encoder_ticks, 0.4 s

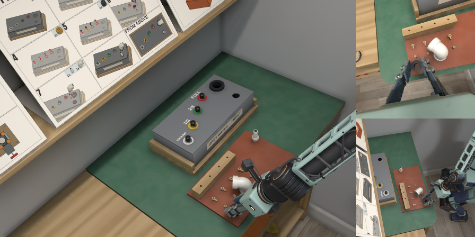R joints -33 12 25 132 -68 25 96, 358 336 854, 49 19 -85, 36 -93 0, 32. Torso joints 229. Base. Camera -160 704 1871, 64 -28 -71, -49 -87 -10
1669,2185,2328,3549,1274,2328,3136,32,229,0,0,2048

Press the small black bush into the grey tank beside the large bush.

1814,2082,2360,3485,1643,2349,2678,0,229,0,0,2048
